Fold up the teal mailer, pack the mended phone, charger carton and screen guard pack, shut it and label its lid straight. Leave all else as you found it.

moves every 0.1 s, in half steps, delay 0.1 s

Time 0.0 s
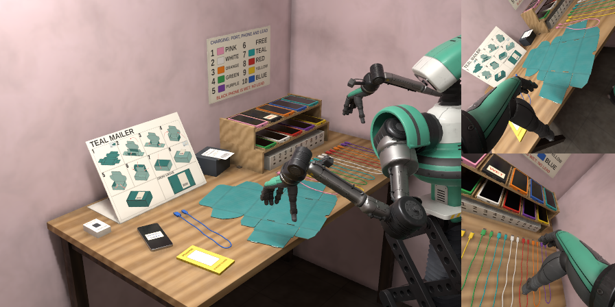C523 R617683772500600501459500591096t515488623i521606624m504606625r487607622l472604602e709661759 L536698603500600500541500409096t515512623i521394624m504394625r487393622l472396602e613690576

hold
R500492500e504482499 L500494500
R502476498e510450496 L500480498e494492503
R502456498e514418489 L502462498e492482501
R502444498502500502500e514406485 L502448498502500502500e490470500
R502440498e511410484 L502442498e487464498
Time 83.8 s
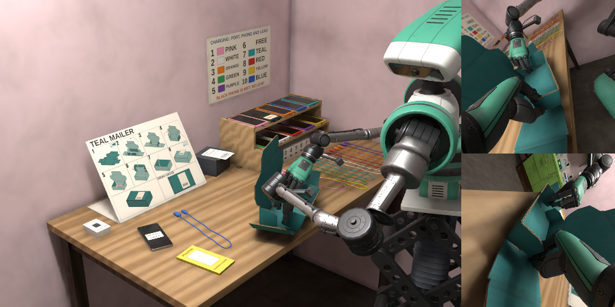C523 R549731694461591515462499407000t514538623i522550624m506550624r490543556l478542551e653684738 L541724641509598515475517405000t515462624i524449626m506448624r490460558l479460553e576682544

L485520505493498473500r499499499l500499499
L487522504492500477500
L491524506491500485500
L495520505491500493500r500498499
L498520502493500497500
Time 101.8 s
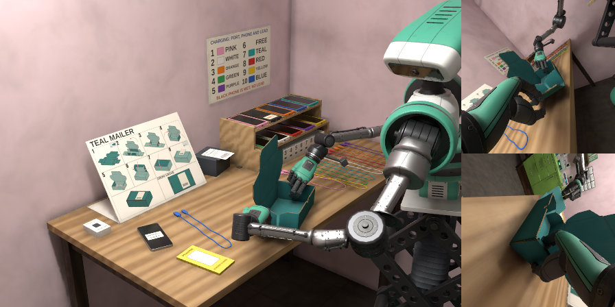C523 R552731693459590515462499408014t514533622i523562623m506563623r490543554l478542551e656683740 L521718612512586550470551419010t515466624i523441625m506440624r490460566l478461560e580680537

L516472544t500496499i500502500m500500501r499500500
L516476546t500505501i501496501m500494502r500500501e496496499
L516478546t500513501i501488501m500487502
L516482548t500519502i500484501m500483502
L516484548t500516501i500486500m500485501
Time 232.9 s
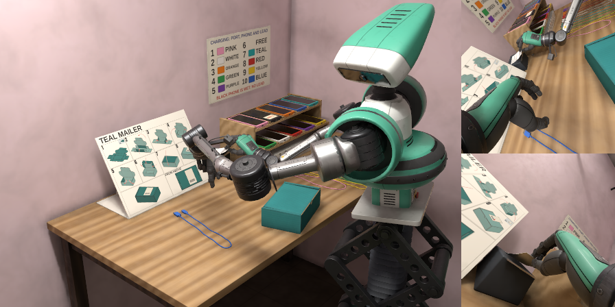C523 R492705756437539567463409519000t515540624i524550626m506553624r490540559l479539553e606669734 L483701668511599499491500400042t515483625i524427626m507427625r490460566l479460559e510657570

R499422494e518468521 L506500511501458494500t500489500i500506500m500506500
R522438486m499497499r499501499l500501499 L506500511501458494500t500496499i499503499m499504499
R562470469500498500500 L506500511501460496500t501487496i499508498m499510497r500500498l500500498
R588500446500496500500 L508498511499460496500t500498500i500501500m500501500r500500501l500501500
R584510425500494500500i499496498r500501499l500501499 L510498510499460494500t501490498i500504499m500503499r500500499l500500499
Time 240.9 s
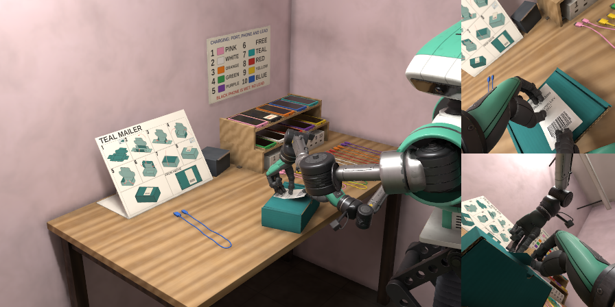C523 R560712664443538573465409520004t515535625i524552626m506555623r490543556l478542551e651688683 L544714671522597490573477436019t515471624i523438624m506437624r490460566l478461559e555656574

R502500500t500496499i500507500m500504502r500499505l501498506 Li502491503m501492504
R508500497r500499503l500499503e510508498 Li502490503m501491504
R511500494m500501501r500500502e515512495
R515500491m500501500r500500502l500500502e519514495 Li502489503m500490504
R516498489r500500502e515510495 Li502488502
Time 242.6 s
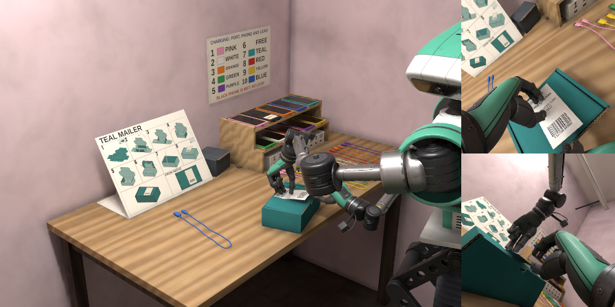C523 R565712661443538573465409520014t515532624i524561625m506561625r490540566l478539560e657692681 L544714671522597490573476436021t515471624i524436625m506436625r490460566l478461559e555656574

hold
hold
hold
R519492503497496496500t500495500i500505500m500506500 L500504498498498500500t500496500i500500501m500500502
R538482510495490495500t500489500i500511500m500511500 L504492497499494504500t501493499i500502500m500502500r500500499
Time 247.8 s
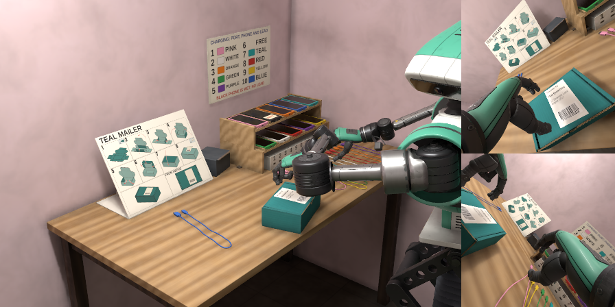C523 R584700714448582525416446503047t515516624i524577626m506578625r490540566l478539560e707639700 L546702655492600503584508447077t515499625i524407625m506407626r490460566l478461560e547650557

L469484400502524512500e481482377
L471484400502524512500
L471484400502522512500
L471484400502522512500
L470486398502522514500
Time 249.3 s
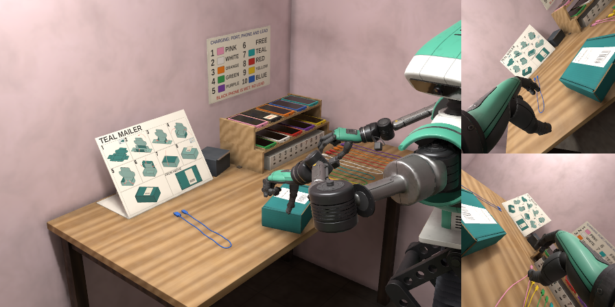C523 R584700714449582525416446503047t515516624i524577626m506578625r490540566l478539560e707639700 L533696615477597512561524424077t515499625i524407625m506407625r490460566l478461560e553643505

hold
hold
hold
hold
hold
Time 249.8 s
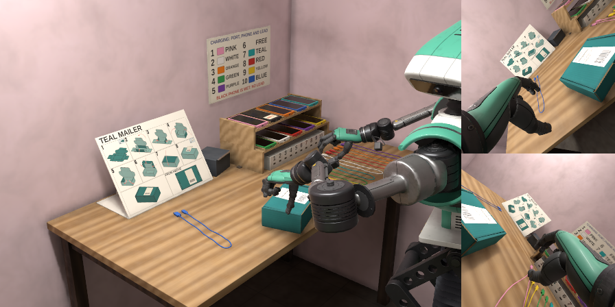C523 R584700714449582525416446503047t515516624i524577626m506578625r490540566l478539560e707639700 L532696615477597512561524424077t515499625i524407625m506407625r490460566l478461560e553643505

hold
hold
hold
hold
hold
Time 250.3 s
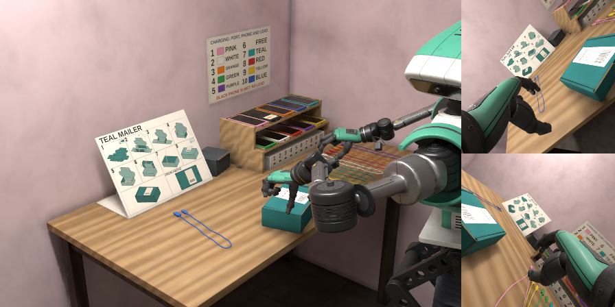C523 R584700714449582525416446503047t515516624i524577626m506578625r490540566l478539560e707639700 L532696615477597512561524424077t515499625i524407625m506407625r490460566l478461560e553643505

done
